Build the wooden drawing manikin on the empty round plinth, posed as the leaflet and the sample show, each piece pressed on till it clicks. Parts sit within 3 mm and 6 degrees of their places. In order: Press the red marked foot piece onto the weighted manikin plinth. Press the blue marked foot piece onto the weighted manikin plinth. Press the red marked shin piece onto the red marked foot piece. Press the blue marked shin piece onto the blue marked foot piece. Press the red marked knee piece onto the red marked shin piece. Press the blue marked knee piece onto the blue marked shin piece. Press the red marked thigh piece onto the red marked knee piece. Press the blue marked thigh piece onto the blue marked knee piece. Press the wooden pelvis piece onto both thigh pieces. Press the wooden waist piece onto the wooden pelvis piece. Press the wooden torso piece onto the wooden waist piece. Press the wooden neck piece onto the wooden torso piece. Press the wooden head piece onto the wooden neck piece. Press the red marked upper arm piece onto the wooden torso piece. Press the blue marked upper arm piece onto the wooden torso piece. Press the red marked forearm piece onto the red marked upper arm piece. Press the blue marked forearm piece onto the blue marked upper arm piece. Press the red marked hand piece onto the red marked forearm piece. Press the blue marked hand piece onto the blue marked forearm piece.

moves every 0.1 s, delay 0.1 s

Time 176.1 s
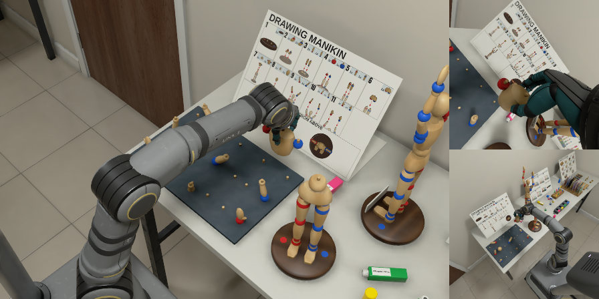C549 R530709443501600500555499584034t513516605i521562605m506562605e455664372

R514458456499493500500
R514458456500493501500
R514458456500493501500
R514458456500493501500
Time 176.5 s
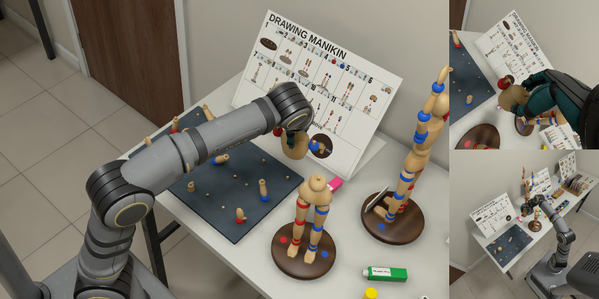C549 R535694427501600500547500588034t513516605i521562605m506562605e456664370

R514460455499494500500t504527492
R515464455499495500500e524508489
R514472456500496500500
R511488466500497501500
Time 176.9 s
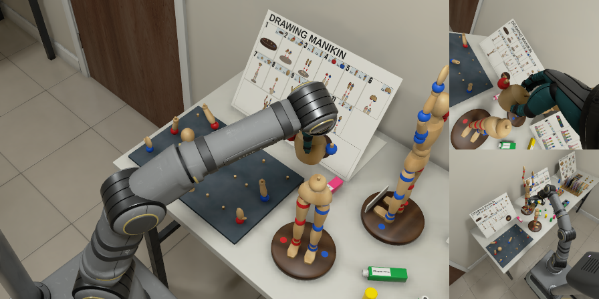C549 R540680411501600500540500591034t514516605i521562605m506562605e464667366

R507504479500498501500
R503509492
hold
hold
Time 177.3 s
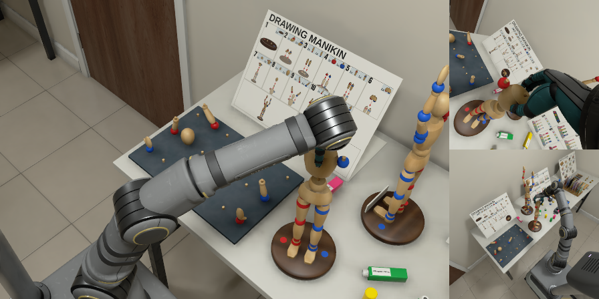C549 R541682405500600500539500592034t514516605i521562605m506562605e464667364

R501500500
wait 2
R500500500
R500501500e496493500
Re494486499
Re492480499
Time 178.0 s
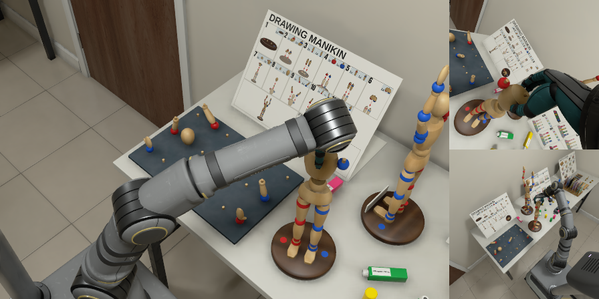C549 R541682405500600500539500592034t514516605i521562605m506562605e464665364

Re491477499
Re491475500
Re492474500
Re493475500
